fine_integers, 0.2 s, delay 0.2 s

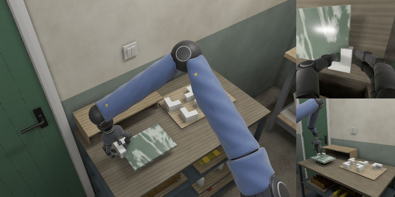R 691 -554 92, -16 -14 -98, 70 68 -22, 55, tips 0 -40 176, 15 38 178, -15 38 178. Base. Camera 339 259 1305, 16 -69 -71, -98 -19 -4
69120,-55416,9166,-11881,-27897,3000,5522,0,-3951,17628,1517,3805,17818,-1517,3837,17821,0,0,0

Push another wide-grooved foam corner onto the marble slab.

67096,-58810,13971,-10978,-28347,3032,5586,0,-3949,17624,1517,3816,17809,-1517,3855,17814,0,-4,2
